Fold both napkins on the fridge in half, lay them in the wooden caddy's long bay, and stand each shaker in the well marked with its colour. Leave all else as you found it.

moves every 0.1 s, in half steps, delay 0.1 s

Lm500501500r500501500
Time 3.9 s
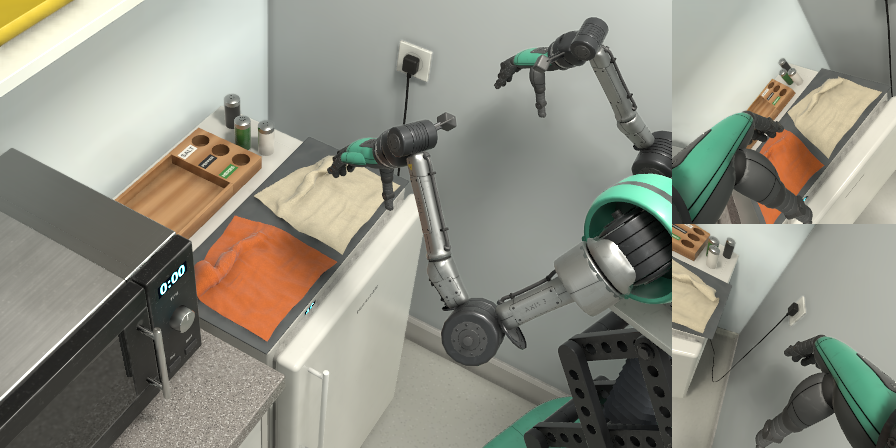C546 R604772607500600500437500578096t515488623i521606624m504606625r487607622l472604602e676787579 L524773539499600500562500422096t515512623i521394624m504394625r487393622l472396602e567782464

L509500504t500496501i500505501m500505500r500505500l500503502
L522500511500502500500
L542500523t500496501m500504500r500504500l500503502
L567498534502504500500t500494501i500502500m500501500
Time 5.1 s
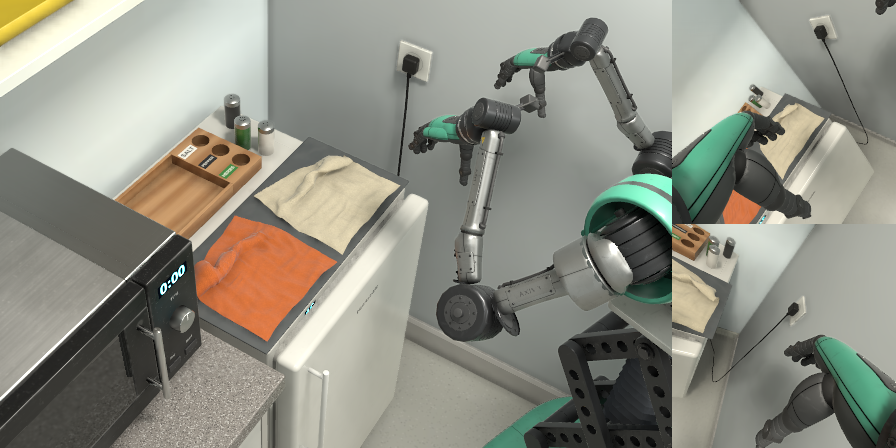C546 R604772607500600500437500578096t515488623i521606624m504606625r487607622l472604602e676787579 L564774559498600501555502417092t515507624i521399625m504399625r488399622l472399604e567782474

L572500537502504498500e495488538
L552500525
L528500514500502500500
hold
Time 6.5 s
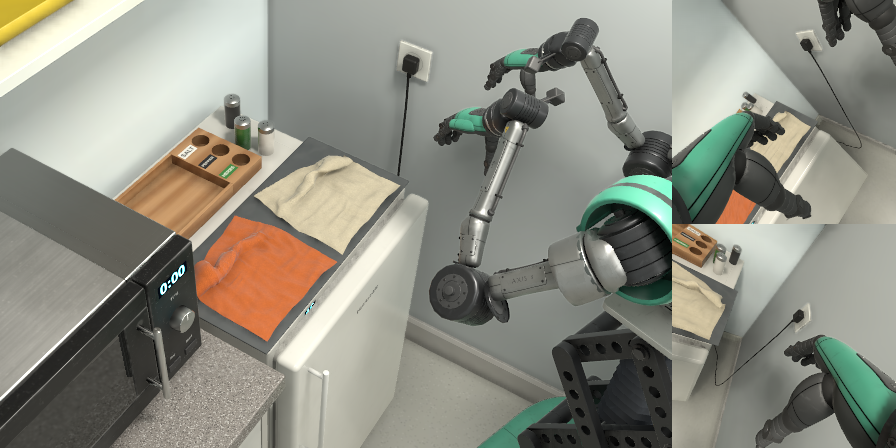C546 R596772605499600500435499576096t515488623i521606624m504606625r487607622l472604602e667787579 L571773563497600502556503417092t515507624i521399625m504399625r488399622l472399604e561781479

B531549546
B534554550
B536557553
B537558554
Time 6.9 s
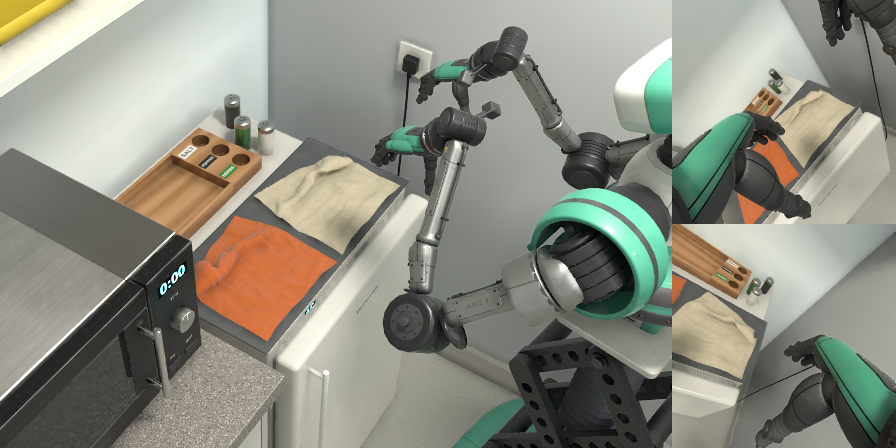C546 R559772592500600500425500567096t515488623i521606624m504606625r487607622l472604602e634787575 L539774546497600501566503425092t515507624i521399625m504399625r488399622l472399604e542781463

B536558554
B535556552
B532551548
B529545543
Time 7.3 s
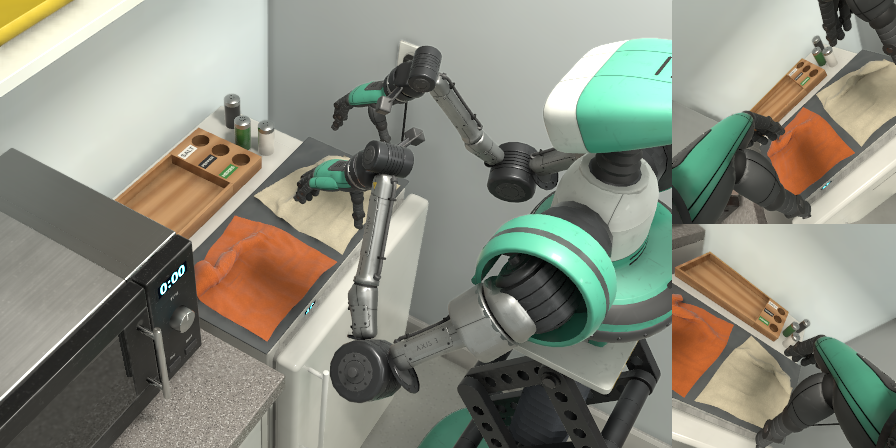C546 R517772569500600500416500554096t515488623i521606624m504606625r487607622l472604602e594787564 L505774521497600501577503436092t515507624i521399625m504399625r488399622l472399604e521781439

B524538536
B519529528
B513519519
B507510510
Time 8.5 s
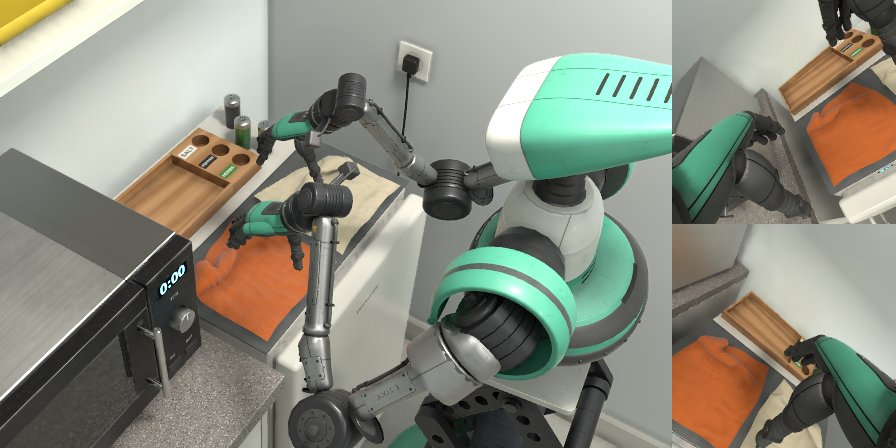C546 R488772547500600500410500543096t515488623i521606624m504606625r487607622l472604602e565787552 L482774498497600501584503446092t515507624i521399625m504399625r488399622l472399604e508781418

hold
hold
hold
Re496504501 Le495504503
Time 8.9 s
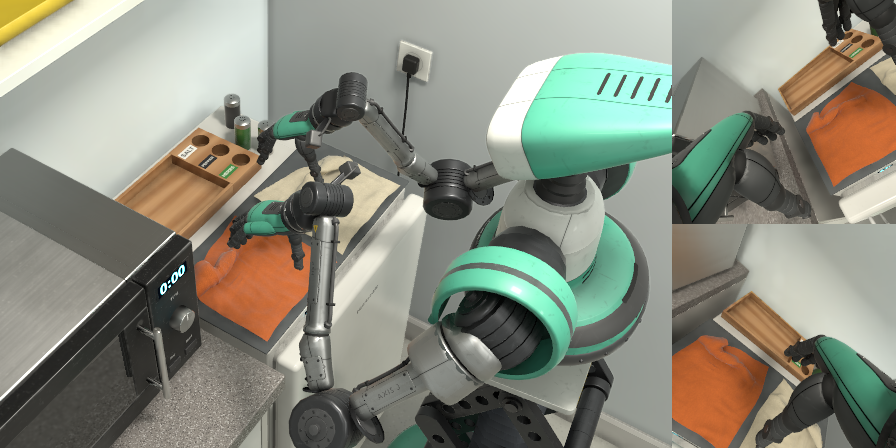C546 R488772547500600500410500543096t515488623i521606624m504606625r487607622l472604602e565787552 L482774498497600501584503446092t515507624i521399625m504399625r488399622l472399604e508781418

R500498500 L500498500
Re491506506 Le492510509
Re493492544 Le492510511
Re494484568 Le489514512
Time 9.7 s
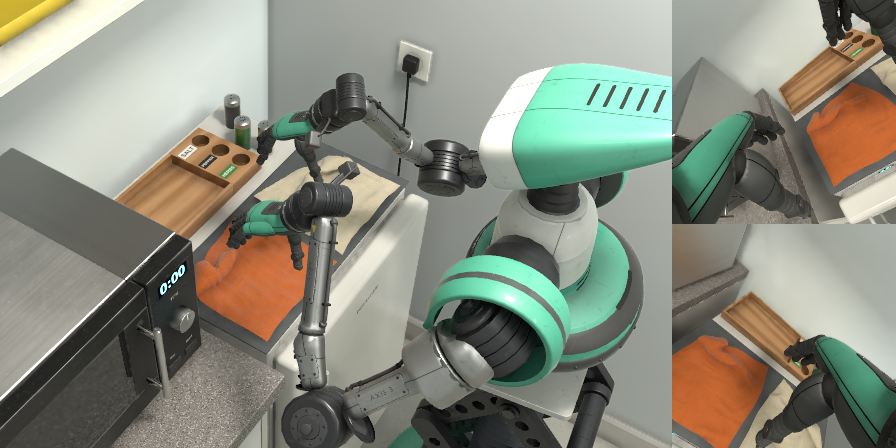C546 R488772547500600501410499543096t515488623i521606624m504606625r487607622l472604602e563784565 L482774498497600501584503446092t515507624i521399625m504399625r488399622l472399604e505784422

Re492484539 Le482508511
Re491486535 Le475498501
Re490486531 Le473492495
Re490488529 Le471490490
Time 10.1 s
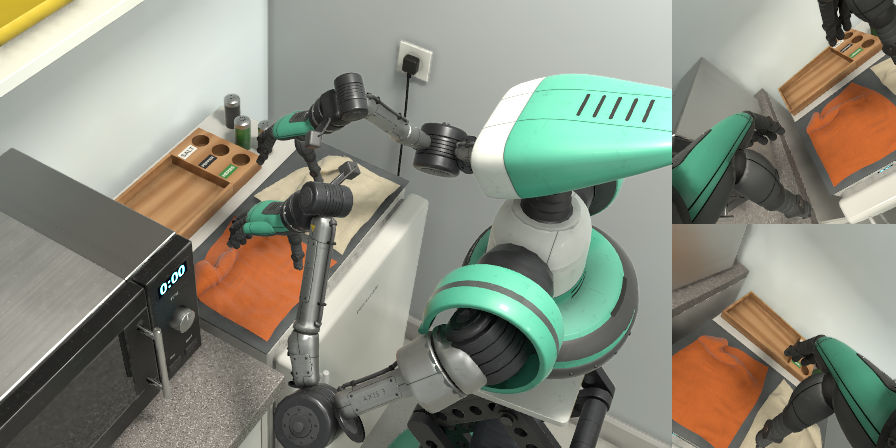C546 R488772547500600500410499543096t515488623i521606624m504606625r487607622l472604602e561780574 L482773498497600501584503446092t515507624i521399625m504399625r488399622l472399604e501786424

Re491488525 Le473488493
Re491490523 Le477490493
Re492490521 L500500500e479492494
Re492492519 Le481492494
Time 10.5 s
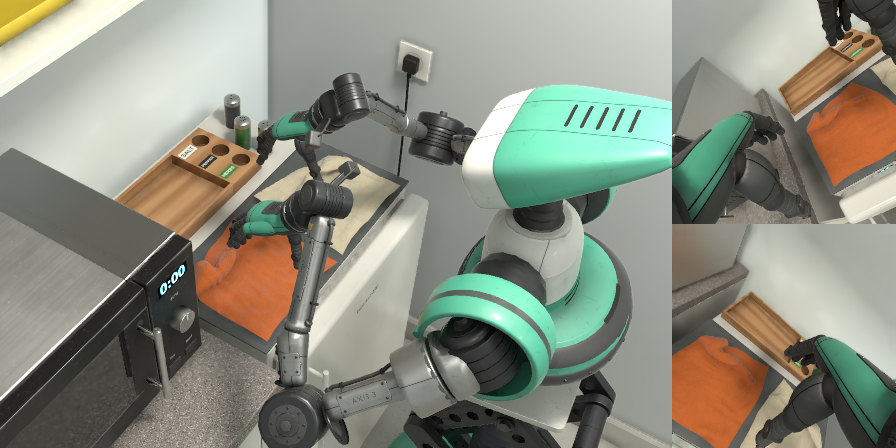C546 R488772547500600500410500543096t515488623i521606624m504606625r487607622l472604602e560778580 L482773498497600501584503446092t515507624i521399625m504399625r488399622l472399604e495784422

Re493494515 Le482494496
Re493494513 Le484494497
hold
Re496496509 L500500500e490496498
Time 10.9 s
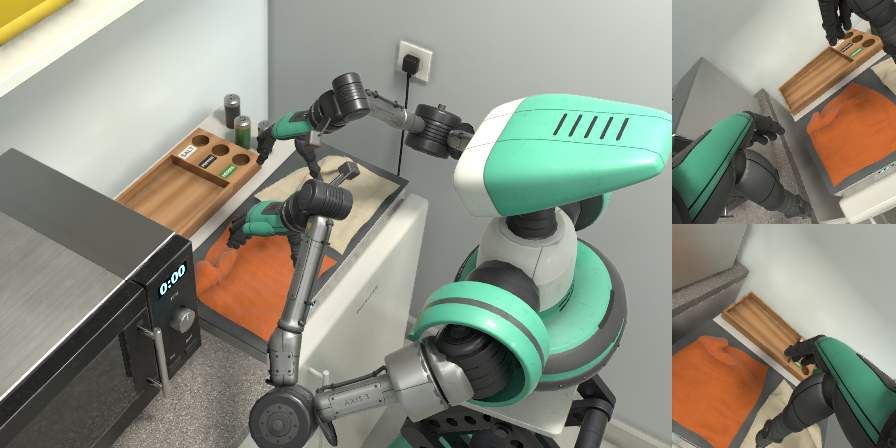C546 R488772547500600500410500543096t515488623i521606624m504606625r487607622l472604602e558777583 L482773498497600501584503446092t515507624i521399625m504399625r488399622l472399604e492782421

Le490494498
R500504500
Re499496506 Le494498501
L500500500
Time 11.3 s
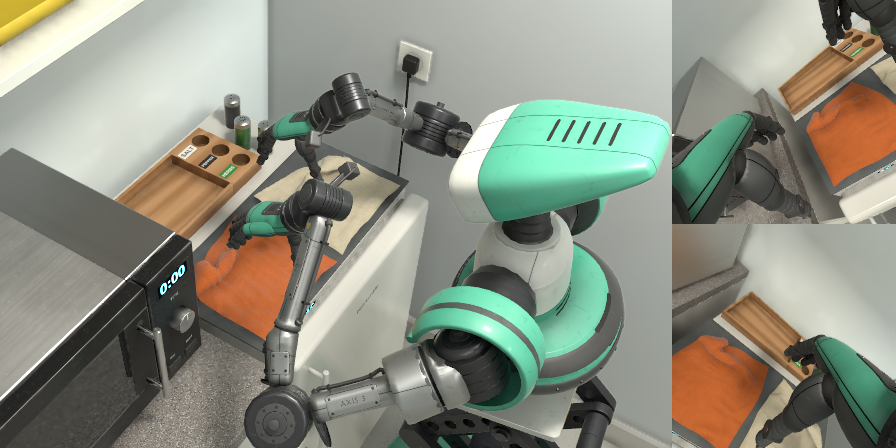C546 R488772547500600500410500543096t515488623i521606624m504606625r487607622l472604602e557777584 L482773498497600501584503446092t515507624i521399625m504399625r488399622l472399604e490782421

hold
hold
hold
hold
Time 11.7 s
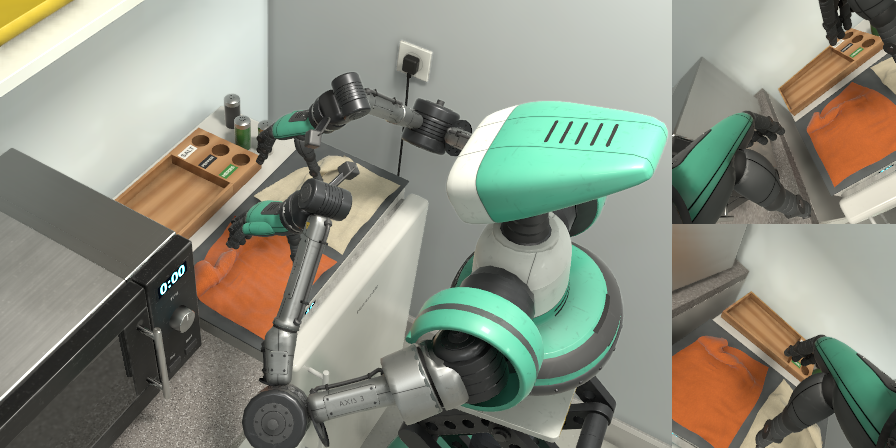C546 R488772547500600500410500543096t515488623i521606624m504606625r487607622l472604602e557776585 L482773498497600501584503446092t515507624i521399625m504399625r488399622l472399604e489782421

B503500499
B509500495
B517499491
B520499489
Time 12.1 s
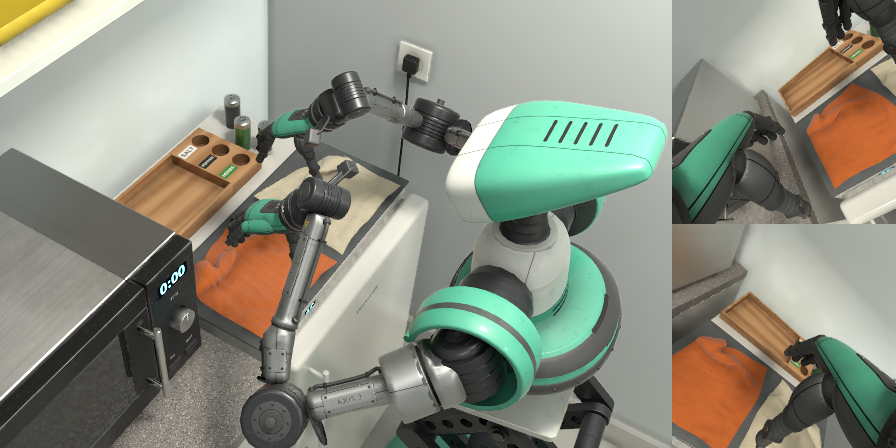C546 R487771548499600500410499544096t515488623i521606624m504606625r487607622l472604602e556776586 L481773499497600502584504445092t515507624i521399625m504399625r488399622l472399604e488782422

B516499492
hold
hold
hold
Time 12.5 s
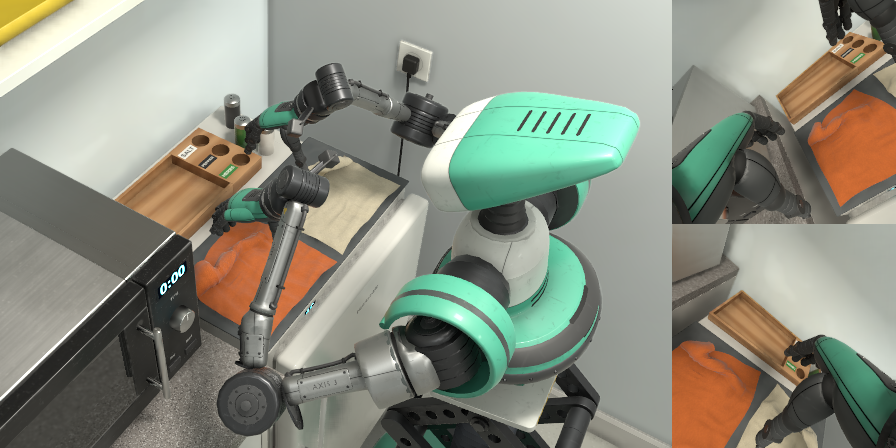C546 R482773554500600500411500546096t515488623i521606624m504606625r487607622l472604602e553776590 L474774505498600501583502444092t515507624i521399625m504399625r488399622l472399604e481782427

R507496495
hold
hold
hold
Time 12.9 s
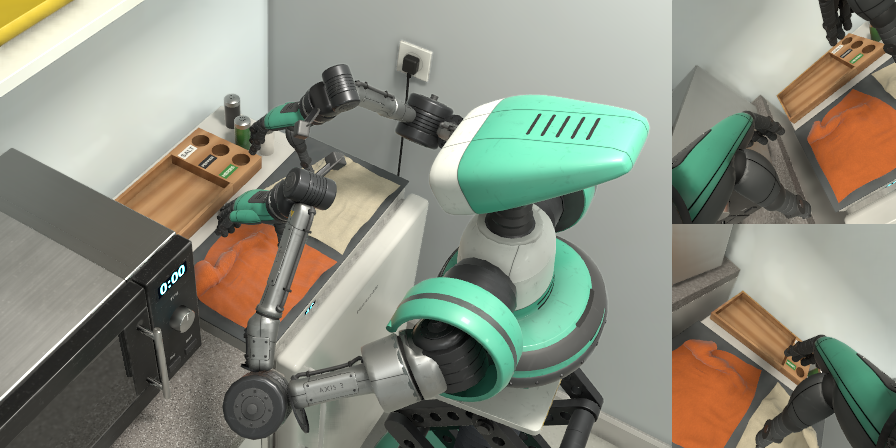C546 R484772553500600500411500546096t515488623i521606624m504606625r487607622l472604602e554776589 L476774504497600501583503444092t515507624i521399625m504399625r488399622l472399604e482782427

hold
hold
hold
R505508513t500501500i500499500m500499500r500499500l500499500e515496515 L495508503500500498500
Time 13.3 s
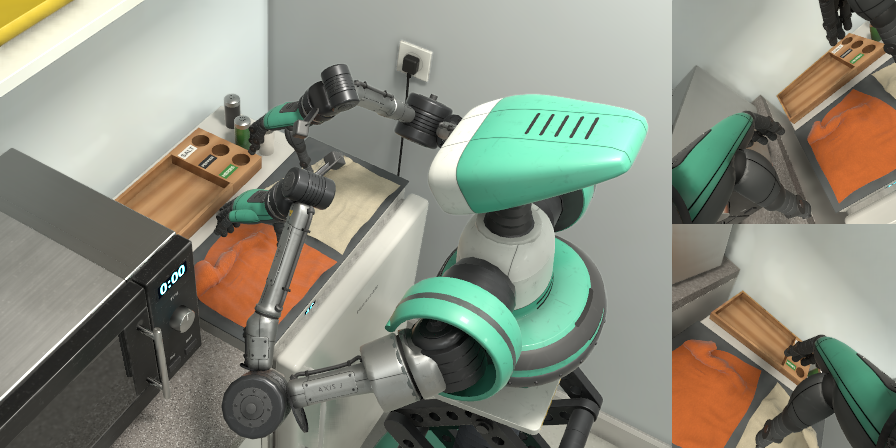C546 R484772553500600500411500546096t515488623i521606624m504606625r487607622l472604602e554776589 L476773504497600501583503444092t515507624i521399625m504399625r488399622l472399604e481782427

R515518527498502500500t500505501i500495501m500495500r500495500l500497502e536492534 L488518508e501496486
R529532551494502499500t500504501i500495501e569488555 L481532515499498494500e501486474
R540544567493502496500t500504501i500497501m500499500r500496500l500497502e595486564 L476540520500498492500e502480468
R549554579493504496500m500498500e607500558 L471550523502498492500e502480470
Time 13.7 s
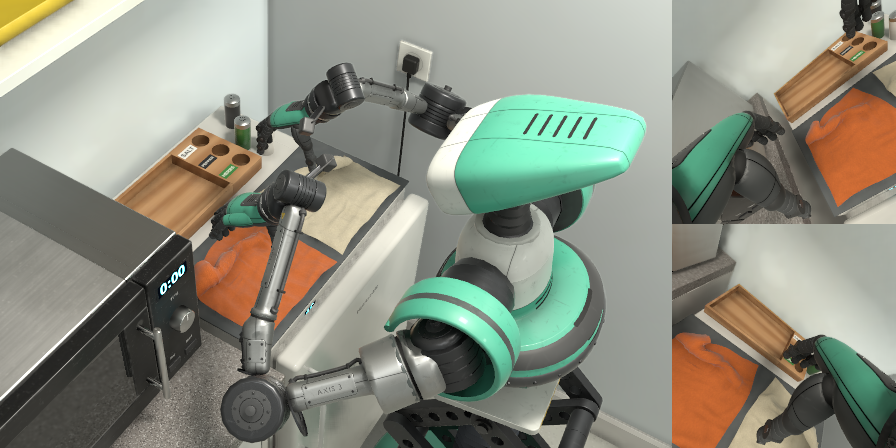C546 R488777560500600498411501546095t515492624i521601625m504602625r488602622l472602604e561775596 L473778506500600501583500444092t515507624i521399625m504399625r488399622l472399604e481781425

R551556584493504496500t500501500e607514544 L469554522502498492500e502492480
R550558586493504496500 L467554522502496490500e503510495
R548554585493504496500 L465554524502496490500e505518505
R548556585493504496500 L467554524502498490500
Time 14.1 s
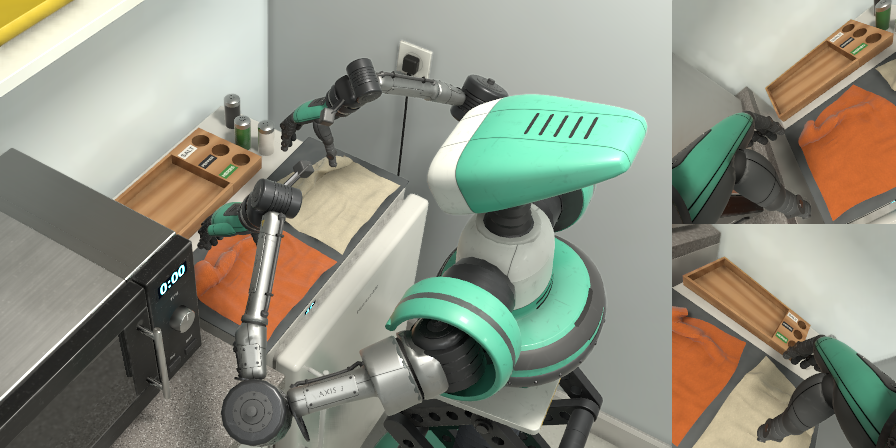C546 R498789577502600493413506549092t515493624i521601626m504601625r488601622l472600605e584776606 L467789511507600502584495446092t515507624i521399625m504399625r488399622l472399604e482779421

R550556586493504496500e602500508 L469554524502498492500
R550558586493504496500 L469554522502498492500
R549556583493504496500 L467554522502498492500
R545556582492504498500 L467556524502498492500
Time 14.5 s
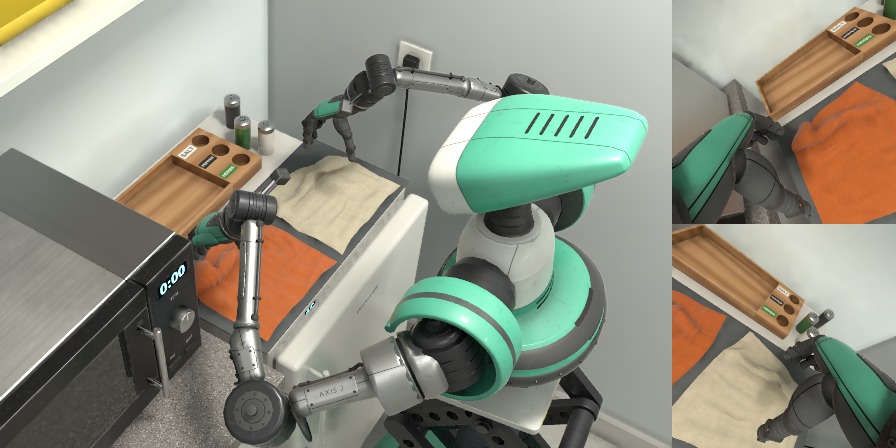C546 R509800595504599487414510551092t515493624i521601626m504601625r488601622l472600605e605776608 L460801516514599503584490447092t515507624i521399625m504399625r488399622l472399604e483783423

R537560579494504499500 L465558524501498494500e505528524
R525562570496502497500 L465560522501498496500
R511562557 L465560520500498498500
R500548541 L472548517
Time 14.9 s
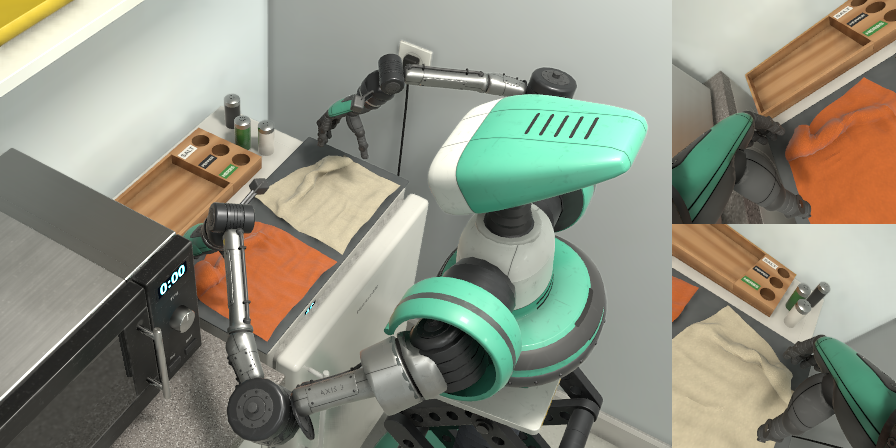C546 R515813610506598483415514552092t515493624i521601626m504601625r488601622l472600605e618770607 L453813521518598503584486448092t515507624i521399625m504399625r488399622l472399604e484789427

R497532526 L482532511
R500516510 L493514505
hold
hold
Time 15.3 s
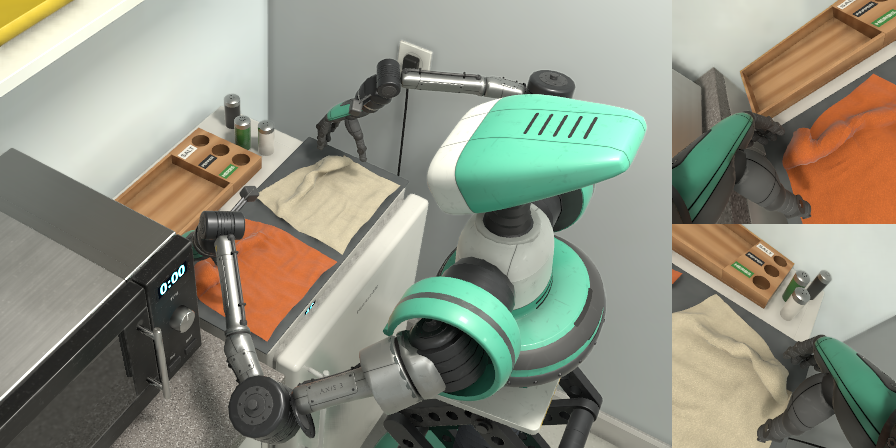C546 R515819615506598483416514552092t515493624i521601626m504601625r488601622l472600605e619772606 L449819523518598503584486448092t515507624i521399625m504399625r488399622l472399604e485791429

hold
L500500500
Le510522510
L500498500e522544523
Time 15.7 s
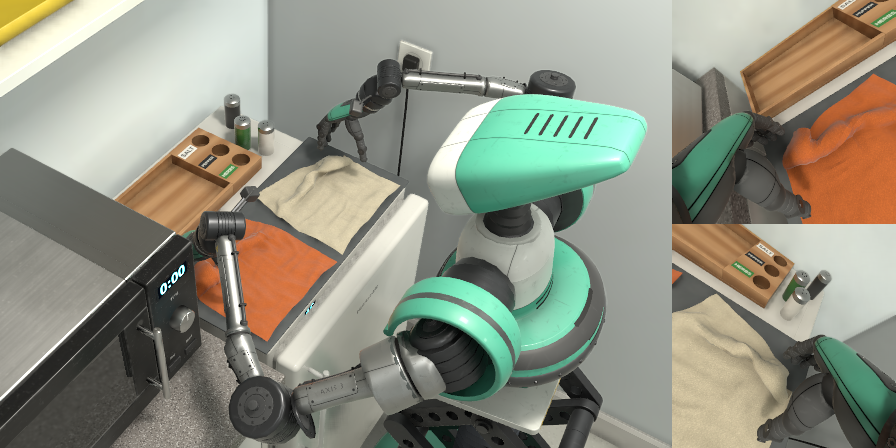C546 R515819615506598483416514552092t515493624i521601626m504601625r488601622l472600605e619772606 L449819523518598503584486448092t515507624i521399625m504399625r488399622l472399604e485791429

Le529554530
R500500500 L500498500e530552535
Le531550537
Le531542537
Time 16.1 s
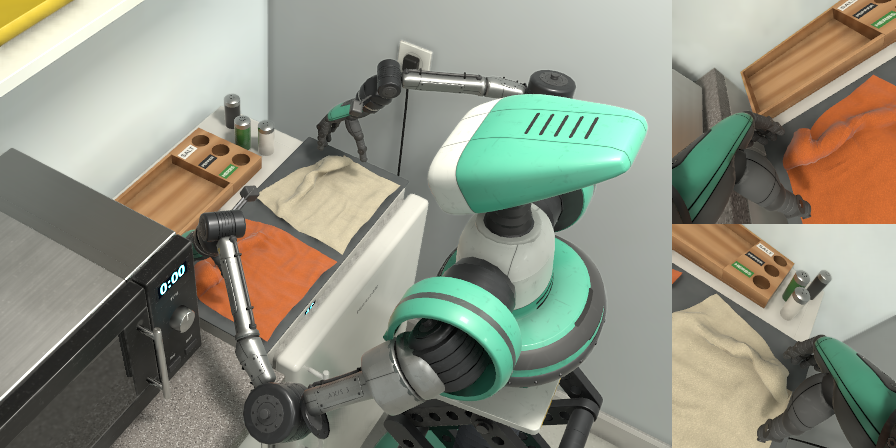C546 R515819615506598483416514552092t515493624i521601626m504601625r488601622l472600605e619772606 L449819523518598503584486448092t515507624i521399625m504399625r488399622l472399604e490801435

hold
hold
hold
hold
R498510502 L498510500
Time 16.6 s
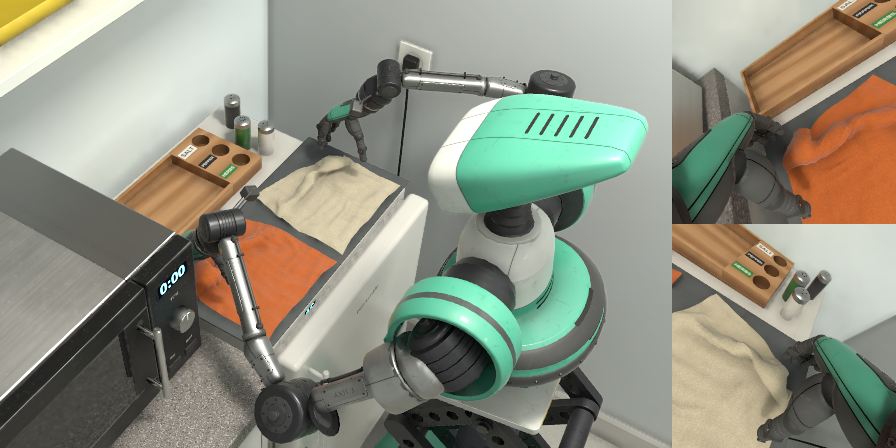C546 R515819615506598483416514552092t515493624i521601626m504601625r488601622l472600605e619772606 L450819523518598503584486448092t515507624i521399625m504399625r488399622l472399604e494806439

R498524502498500502500 L500520500
R498536502 L504532501500498500500
R498538500 L510536500
R505532495 L524530501
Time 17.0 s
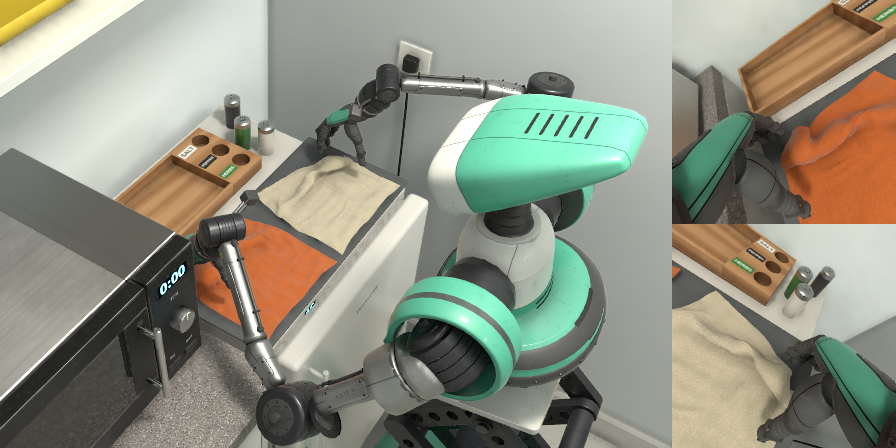C546 R515823615505598482415514552092t515493624i521601626m504601625r488601622l472600605e618773606 L450823523518598503585486449092t515507624i521399625m504399625r488399622l472399604e495807439

R511520488 L538522502
R515514487 L546516503
R515512487 L546514503
R513510488 L538512502
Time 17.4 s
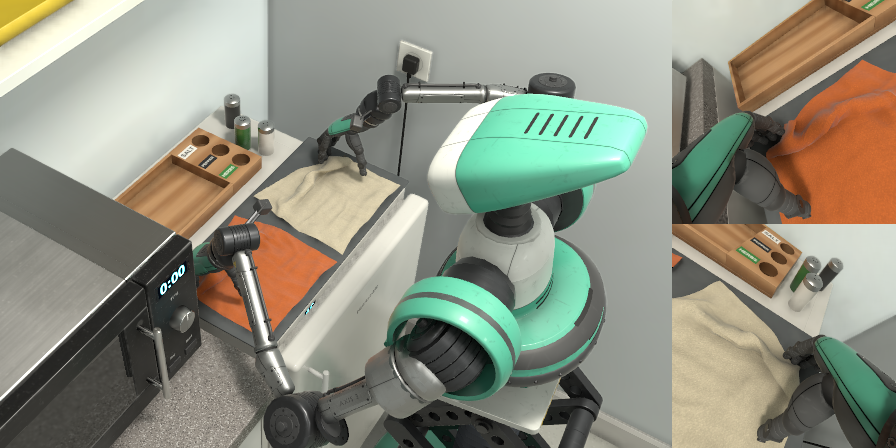C546 R516829613505598482415514552092t515493624i521601626m504601625r488601622l472600605e620773606 L456828524518598503585486449092t515507624i521399625m504399625r488399622l472399604e498811436

R508506491 L528508502
R505502497
R502500498 L504500501
hold
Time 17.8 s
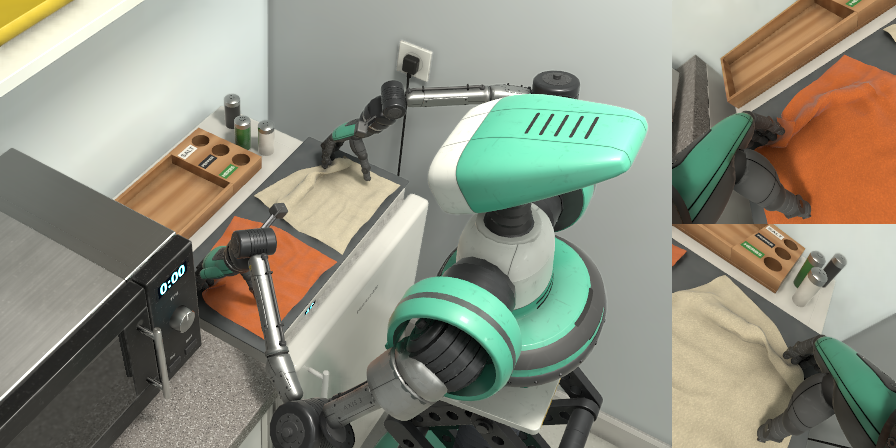C546 R518830612505598482415514552092t515493624i521601626m504601625r488601622l472600605e622771606 L462830524518598503585486449092t515507624i521399625m504399625r488399622l472399604e501813435

hold
R500500500 L500500500
R499504496500498500500 L505504503
R497508493 L509508504
R499508494 L509508504
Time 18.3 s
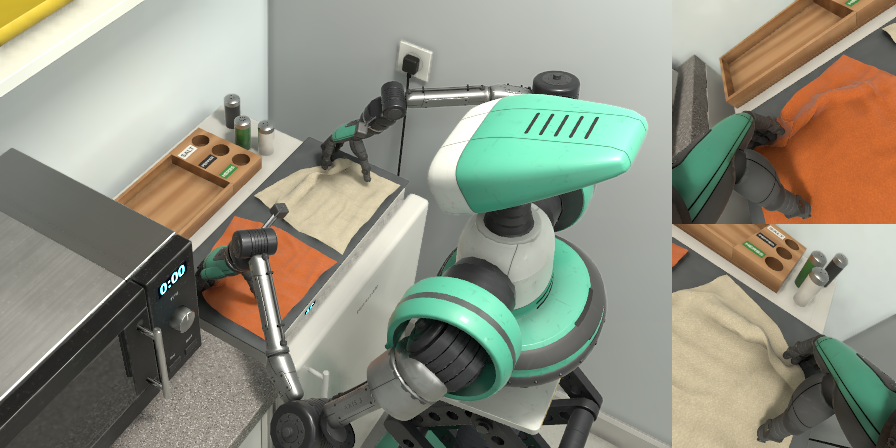C546 R518831611505598482415514551092t515493624i521601626m504600625r488601622l472600605e622771606 L463831524518598503585486449093t515507624i521399625m504399625r488399622l472399604e501813435

R501506496500500498500 L506506501500500498500
L502504500
R498504500 Lm501502501
R495504503m502499501 L494504501
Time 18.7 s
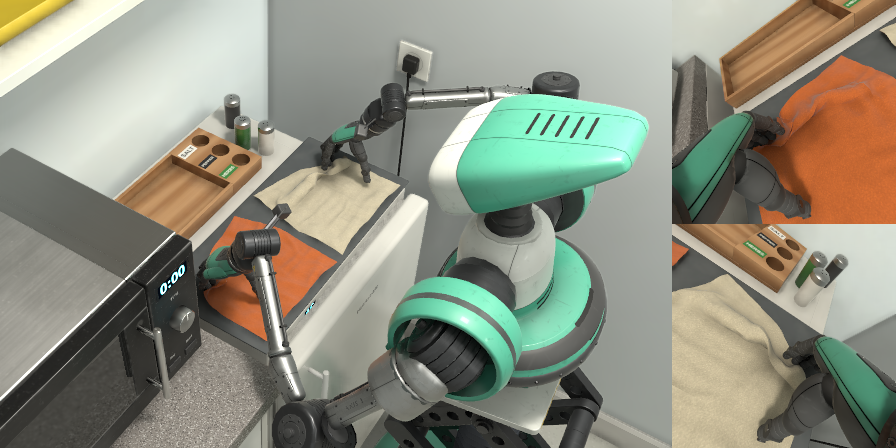C546 R518831611505598483415513551092t515493624i521601626m503601625r488601622l472600605e621772606 L463831525517598504585487449093t515507624i521399625m503398625r488399622l472399604e501814435

R490504510 L486504499m501502501
R482504521 L472504498
R473504531m501504500 L458506496
R467506540m500507500 L448508496
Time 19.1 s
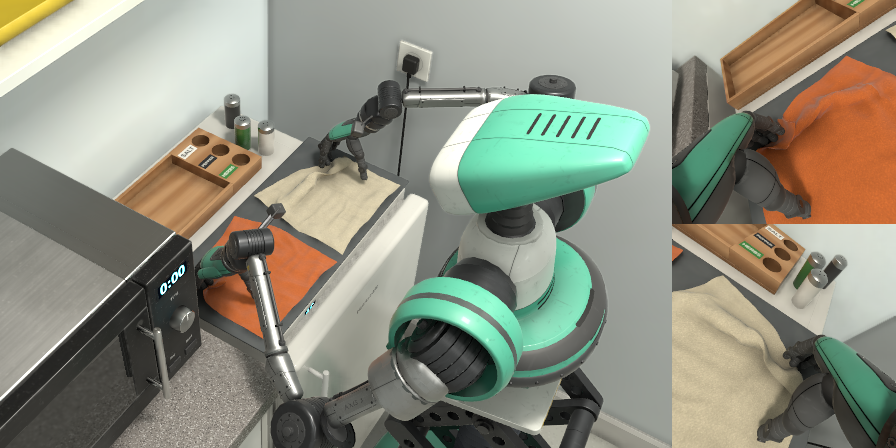C546 R516831614505598483415513551090t515493624i521601626m505595626r488601622l472600605e620774606 L460831524518598504585487449091t515507624i521399625m505403626r488399622l472399604e501813436

R465508542m499508500 L446510495m499496500
R467508540m498510500 L448510496m498494500
R470510539m498511500 L450510496m498491500
R475510532m497512499 L460510496m497490500
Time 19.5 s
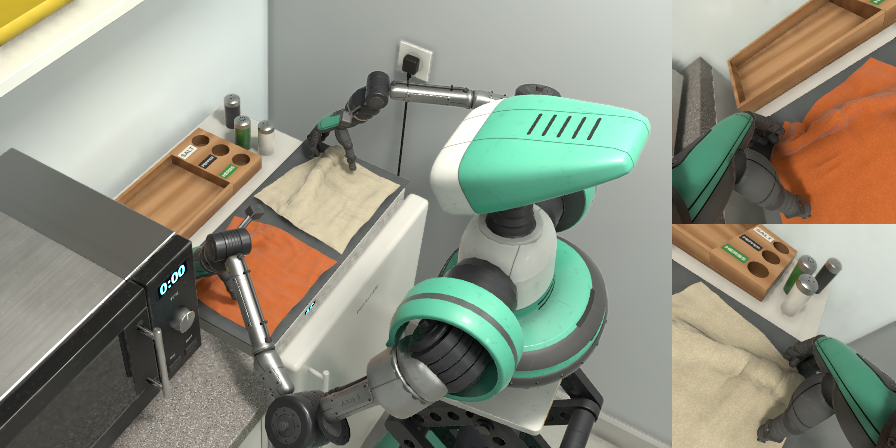C546 R509831621505598483415513551089t515493624i521601626m506595626r488601622l472600605e613779606 L450831524518598504585487448089t515507624i521399625m506407625r488399622l472399604e498810437

R483510523m497513499 L470510498m497488499
R491510515m497514499 L482510498m497487499
Rm497515499 Lm497487499
Rm497515499 Lm497487499
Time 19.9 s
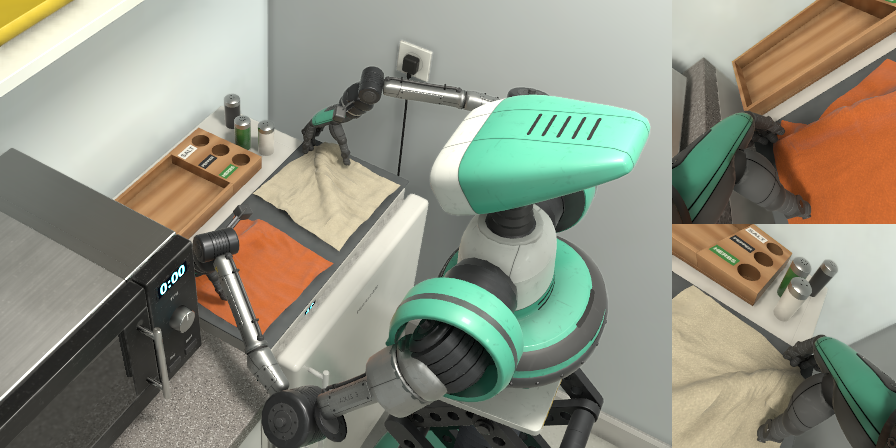C546 R507831625505598483415513551090t515493624i521601626m505596625r488601622l472600605e609782606 L446831524517598504585487448091t515507624i521399625m504403625r488399622l472399604e497809438

Rm497515499 Lm498487500
L494510499498500498500
hold
Rm498513498 Lm499489499
hold
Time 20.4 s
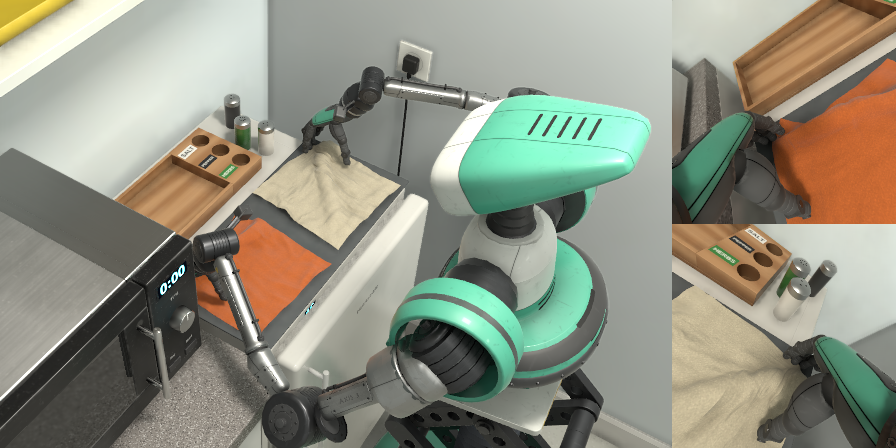C546 R507831625505598483415513551092t515493624i521601626m503601625r488601622l472600605e609782606 L446831523517598505585488448093t515507624i521399625m503399625r488399622l472399604e497809438

L496512501
hold
Rm499510499
R495506503m499509499 L496508501
R495496503m499508499 L496498501
R497484504m500507500 L499484506
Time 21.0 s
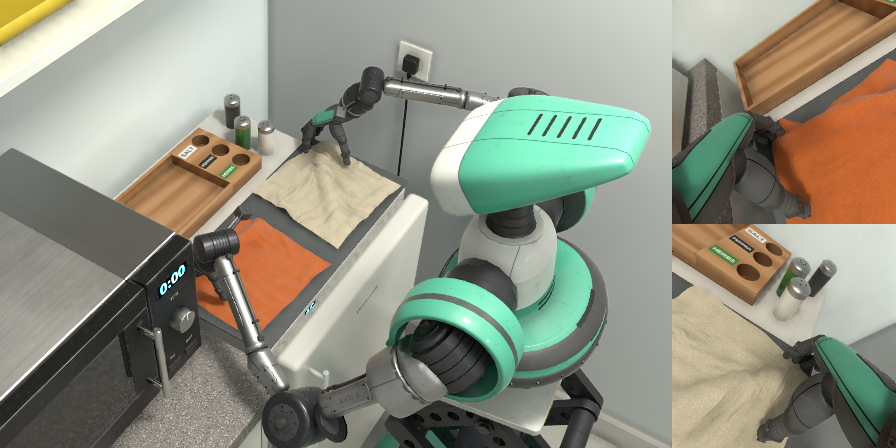C546 R507831625505598483415513551094t515493624i521601626m503604625r488601622l472600605e609782606 L446831523517598504585488448093t515507624i521399625m503399625r488399622l472399604e497809438

R502468500500498500500m500501500 L509468516498502500500
R509460496504498501500m501492501 L527460530499504504500m501505501
R516468493505498503500m501490501 L547470548501504506500m501509501
R520482492505498503500 L560482567501506506500m501509501
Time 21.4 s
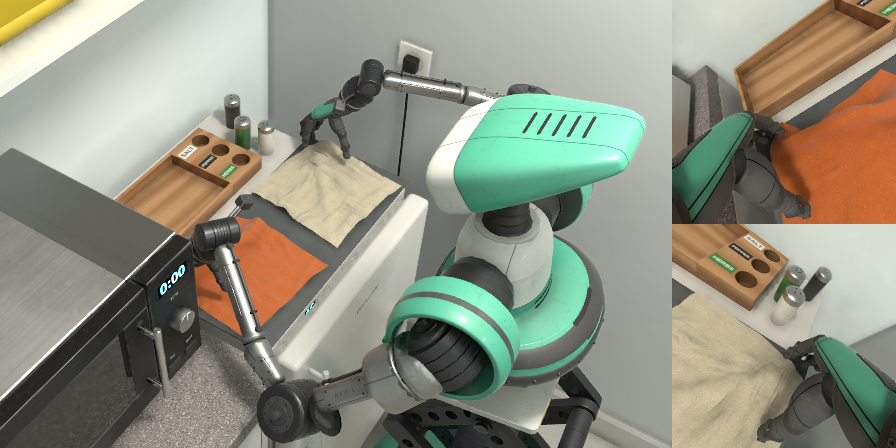C546 R507826625505599484415513551096t515493624i521601626m503608625r488601622l472600605e610780606 L447826527517599503584487447096t515507624i521399625m503391624r488399622l472399604e495808441

R520490492507496504500 L564488576500508508500
R520492492507496504500 L566492578500508510500
R520492492507496504500 L568492579500508510500e502492549
R520492490507496504500 L570492577500508508500e493478545
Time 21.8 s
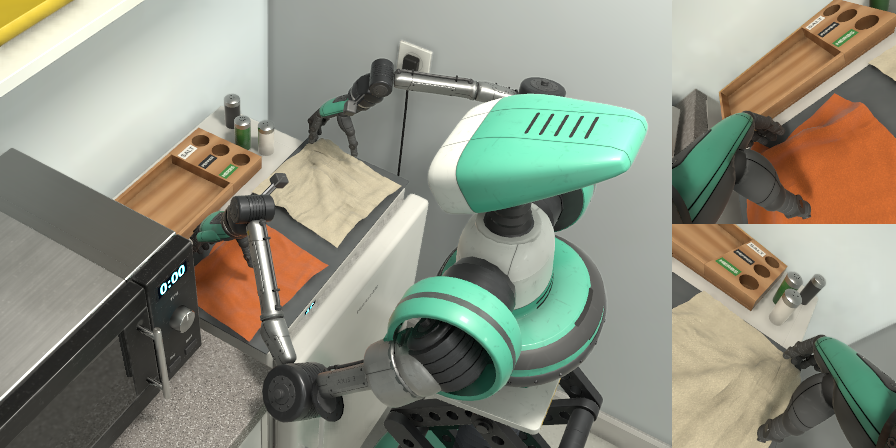C546 R511823624503599489413508549093t515493624i521601626m504601625r488601622l472600605e616775606 L460823541511599503582493443093t515507624i521399625m504399625r488399622l472399604e497808451

R520492490507496504500 L568492577500508508500e500480549
R522492490507496504500 L566492577500508508500e513486558
R522494490507496504500 L568492577500510508500e520490563
R520494490507496504500 L568492577500508508500e522488564
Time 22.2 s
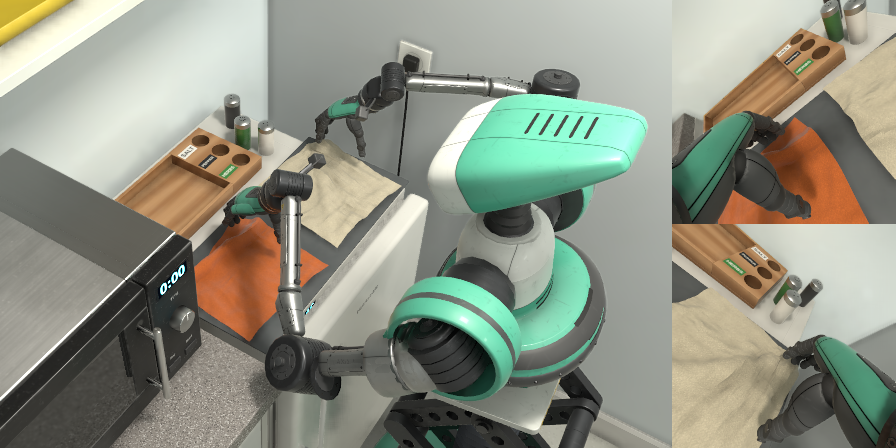C546 R515821622500600495412503547093t515493624i521601626m504601625r488601622l472600605e622770606 L474821558505600502579498439093t515507624i521399625m504399625r488399622l472399604e498804462

R518496489507496504500 L567494575502508509500e519480559
R516504489507496504500 L560504569502508509500e505466548
R510520490505498503500 L546522554501506506500e495462534
R504534489 L532534535e492472521
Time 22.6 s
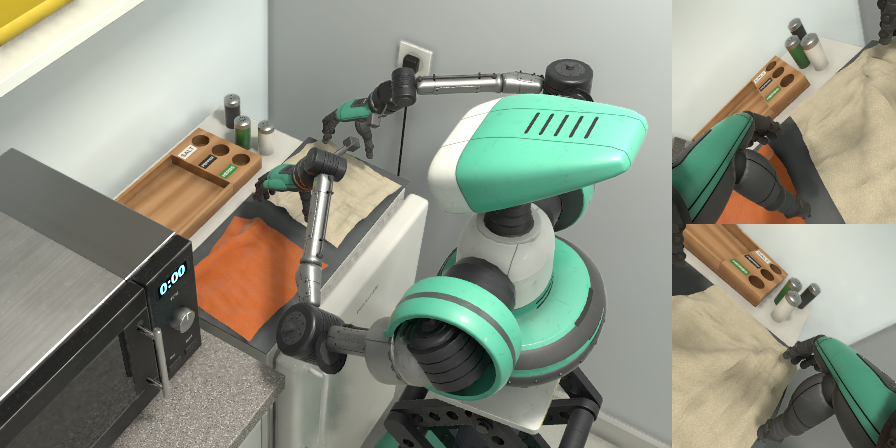C546 R519821620498600501410497544093t515493624i521601626m504601625r488601622l472600605e627763605 L488820573498600502575503434093t515507624i521399625m504399625r488399622l472399604e501799474

R498534489 L516534520e495486507
R498526491 L507526507e496494501
R498512498 L502514502
L500504498
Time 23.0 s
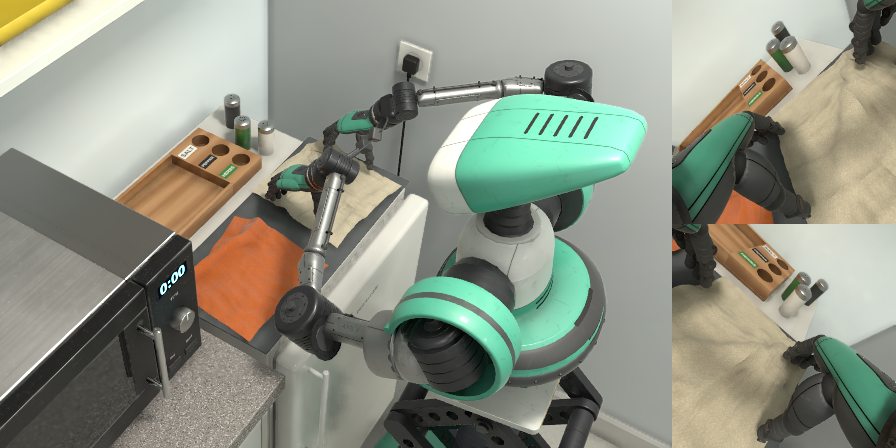C546 R519827618497600502410497544093t515493624i521601626m504601625r488601622l472600605e627764605 L492827579497600502574504433093t515507624i521399625m504399625r488399622l472399604e500795477

hold
hold
L500500500500500502500e506508501
Le522524502
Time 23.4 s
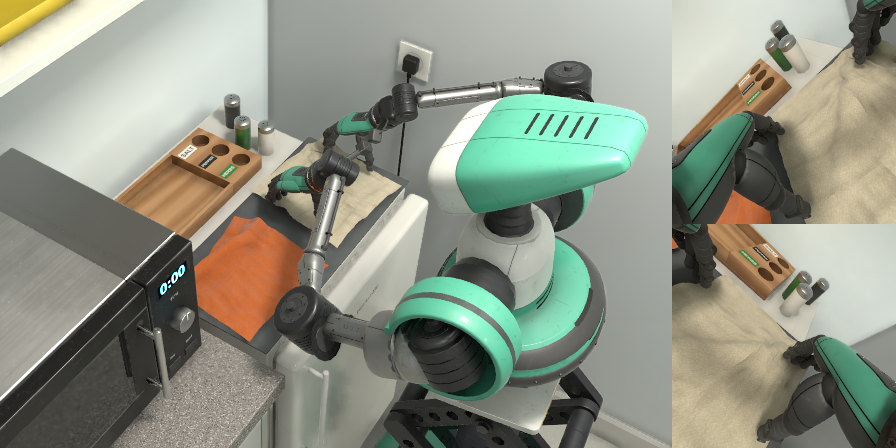C546 R519828618497600502410497544093t515493624i521601626m504601625r488601622l472600605e627764605 L492827579497600502574504433093t515507624i521399625m504399625r488399622l472399604e500795477

L502498500e536538505
Le544542507
L500498500e545542507
Le534528505
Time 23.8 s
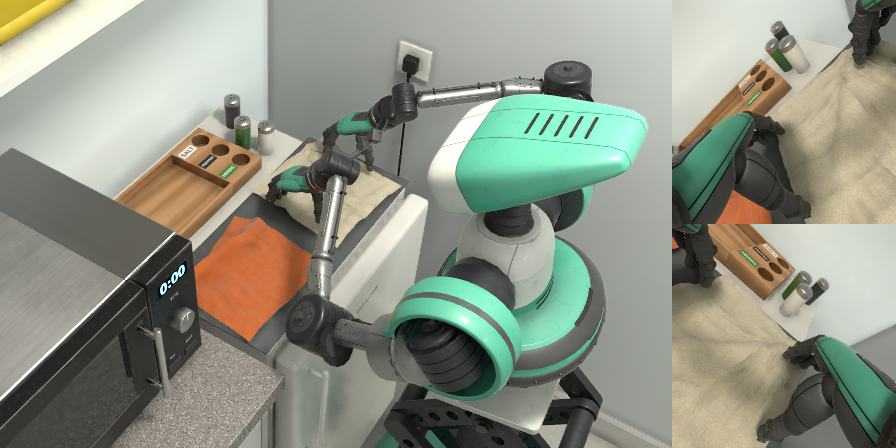C546 R519828618497600502410497544093t515493624i521601626m504601625r488601622l472600605e627764605 L493827579497600502574504433093t515507624i521399625m504399625r488399622l472399604e506802478

hold
L500500500
hold
hold
